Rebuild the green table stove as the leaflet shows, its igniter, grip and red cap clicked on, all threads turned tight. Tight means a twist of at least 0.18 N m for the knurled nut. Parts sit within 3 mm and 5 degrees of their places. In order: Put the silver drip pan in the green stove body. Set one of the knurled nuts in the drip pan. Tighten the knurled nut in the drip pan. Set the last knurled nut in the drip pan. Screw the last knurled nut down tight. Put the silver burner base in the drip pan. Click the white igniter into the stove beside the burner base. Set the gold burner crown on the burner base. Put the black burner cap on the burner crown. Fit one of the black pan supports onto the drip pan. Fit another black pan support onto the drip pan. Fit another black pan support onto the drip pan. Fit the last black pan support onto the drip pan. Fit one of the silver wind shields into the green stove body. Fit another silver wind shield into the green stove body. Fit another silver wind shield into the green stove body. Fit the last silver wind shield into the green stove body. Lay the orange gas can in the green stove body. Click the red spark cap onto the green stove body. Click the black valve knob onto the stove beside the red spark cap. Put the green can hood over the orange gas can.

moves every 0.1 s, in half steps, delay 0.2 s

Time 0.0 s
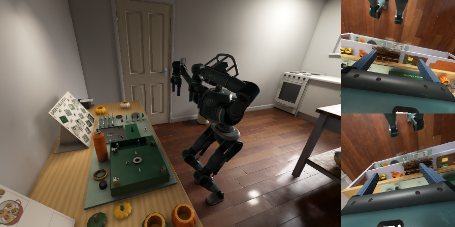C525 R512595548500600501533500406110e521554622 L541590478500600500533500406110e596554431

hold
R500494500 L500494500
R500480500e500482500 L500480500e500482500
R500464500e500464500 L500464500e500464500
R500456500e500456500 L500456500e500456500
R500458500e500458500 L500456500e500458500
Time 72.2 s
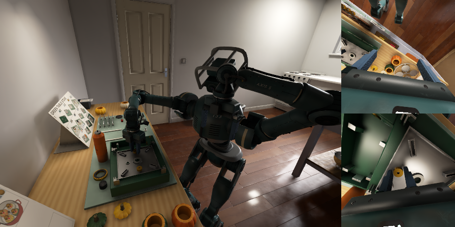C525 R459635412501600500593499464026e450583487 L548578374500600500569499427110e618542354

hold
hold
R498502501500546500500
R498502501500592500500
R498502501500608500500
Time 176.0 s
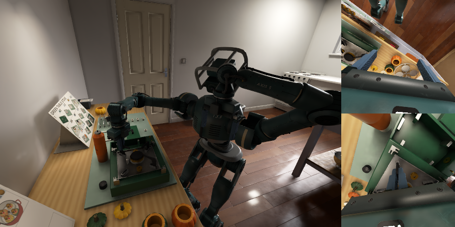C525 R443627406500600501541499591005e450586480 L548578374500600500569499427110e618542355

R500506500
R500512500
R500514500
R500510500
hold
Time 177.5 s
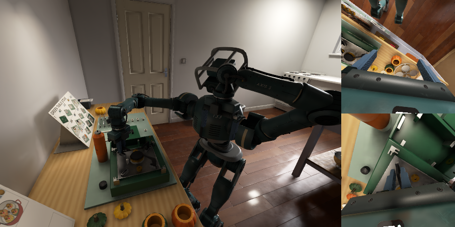C525 R443630406500600500541500591015e450587480 L548578374500600500569499427110e618542355

R500474500
R501462502
R501460506
R494468520500502500500
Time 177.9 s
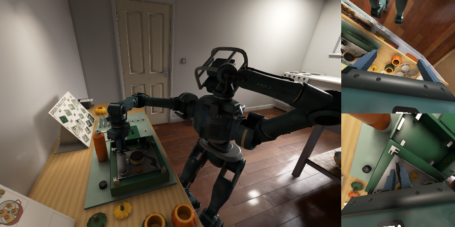C525 R443626407500600500541500591015e450586480 L548578374500600500569499427110e618542355

R489478538500506500504
R484488562500510500500
R480494577500512500500
R476500592500514500500
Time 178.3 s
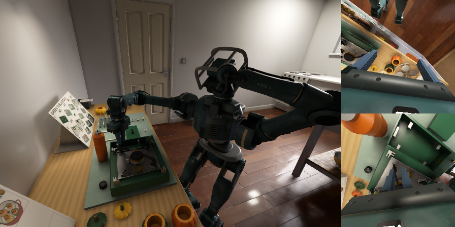C525 R442619413500600500544500590019e450583483 L548578374500600500569499427110e618542355

R474502602500516500500
R473506605502518499500
R473508605502518499500
R473508605500520500500
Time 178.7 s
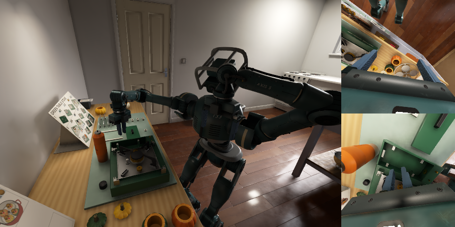C525 R436619434499600500554500584019e450586502 L548578374500600500569500427110e618542355

R473506605499520498500
R473506605501520497500
R473508605502520499500
R473508605502522499500
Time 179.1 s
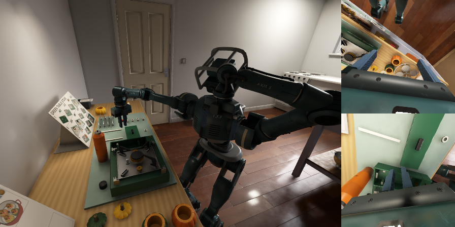C525 R430621457500600500566500575019e455589522 L548578375500600500569500427110e618542355

R472508607500522500500
R471508606500520500500
R473508605502520499500
R473508605503520501500
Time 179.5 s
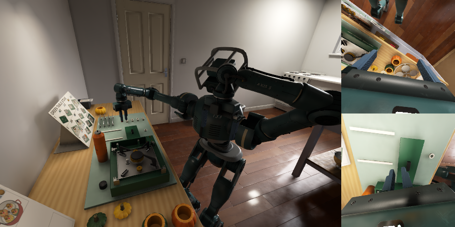C525 R424623481500600500577500563019e464593537 L548578374500600500569500427110e618542355

R473508605501520502500
R473510605500520500500
R473514605500518500500
R475518599500516500500e525512521
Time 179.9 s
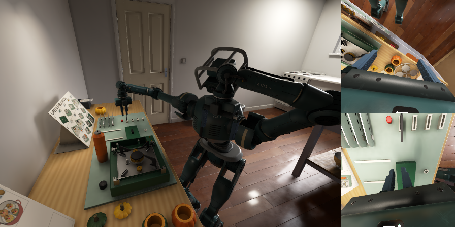C525 R419624501500600500585500552019e472595547 L548578374500600500569500427110e618542355

R475524590502514499500e518514516 Le499504503
R481530573503512501500
R487534552501510502500
R492534530
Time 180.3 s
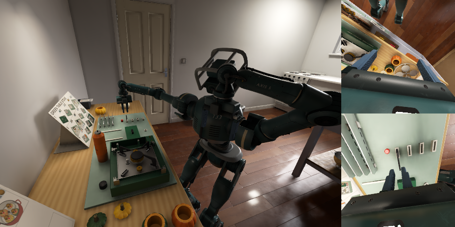C525 R412629525501600500592499540019e478597552 L548578374500600500569499427110e618542355

R495528513500504500500
R499518503
R500508500
hold
